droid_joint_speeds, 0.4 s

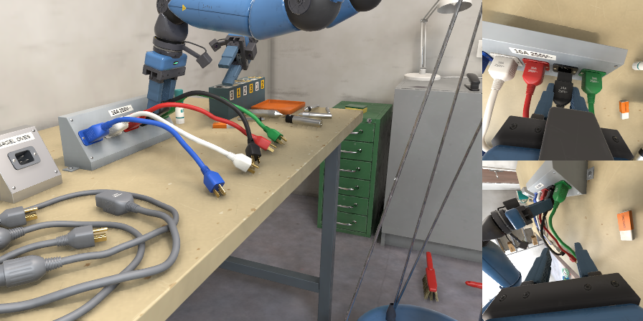R joints -4 32 51 58 -93 166, 578 5 152, -17 84 -52, 18 -50 -85, 46. L joints -3 23 74 -2 -82 9, 633 200 97, 26 3 -97, 11 -99 0, 34. Torso joints 768. Camera -82 947 291, 52 -79 -31, -84 -55 -1

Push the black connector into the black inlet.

[0.00, 0.00, -0.01, 0.00, 0.00, 0.00, 0.51, 0.00, 0.03, -0.07, 0.00, 0.03, 0.02, 1.00, 0.000]
